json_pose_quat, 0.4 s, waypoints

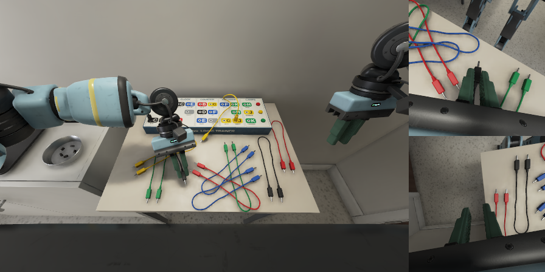R 414 -350 957, -30 -3 -95, -9 100 -1, 22. L 365 65 853, -61 -21 -77, -32 95 0, 11. Base. Head 0 54. Camera 200 0 1263, 59 0 -81, 0 -100 0
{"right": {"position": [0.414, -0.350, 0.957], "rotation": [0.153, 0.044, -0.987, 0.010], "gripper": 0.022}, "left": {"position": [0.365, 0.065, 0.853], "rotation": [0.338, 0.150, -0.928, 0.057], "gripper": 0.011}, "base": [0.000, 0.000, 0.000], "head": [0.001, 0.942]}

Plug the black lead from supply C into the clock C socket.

{"left": {"position": [0.426, 0.074, 0.890], "rotation": [0.193, 0.149, -0.969, 0.030], "gripper": 0.000}}
